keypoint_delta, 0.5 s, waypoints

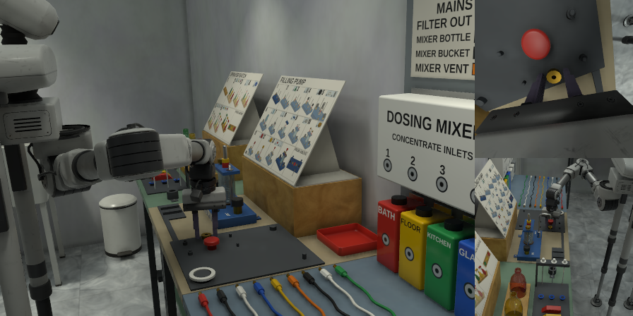R -107 467 1136, -1 100 0, -99 -1 -10, 36. Base. Camera 485, -1 23 97, 100 5 0

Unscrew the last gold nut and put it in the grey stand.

R507395531499499467503500534
